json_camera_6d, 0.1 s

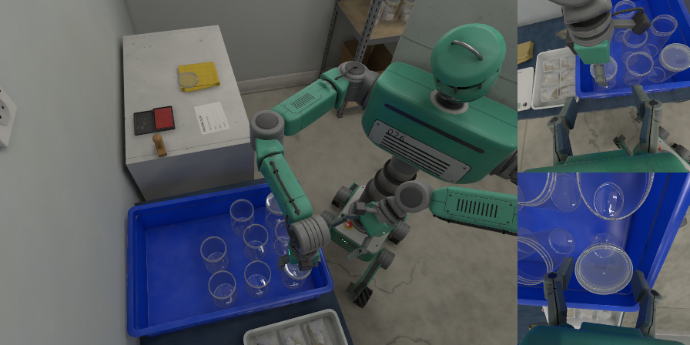R 112 263 918, -3 56 83, 99 -8 8, 86. L 220 178 847, -64 57 51, -29 -80 53, 83. Base. Camera 1044, 2 -56 -83
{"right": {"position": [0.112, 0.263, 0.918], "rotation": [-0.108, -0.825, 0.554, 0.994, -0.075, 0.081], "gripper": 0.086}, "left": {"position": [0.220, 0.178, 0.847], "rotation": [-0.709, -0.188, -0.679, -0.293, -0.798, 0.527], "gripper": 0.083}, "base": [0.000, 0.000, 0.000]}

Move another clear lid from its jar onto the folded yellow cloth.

{"right": {"position": [0.112, 0.263, 0.918], "rotation": [-0.109, -0.825, 0.554, 0.994, -0.076, 0.082], "gripper": 0.070}, "left": {"position": [0.220, 0.178, 0.847], "rotation": [-0.709, -0.188, -0.679, -0.293, -0.798, 0.527], "gripper": 0.083}, "base": [0.000, 0.000, 0.000]}
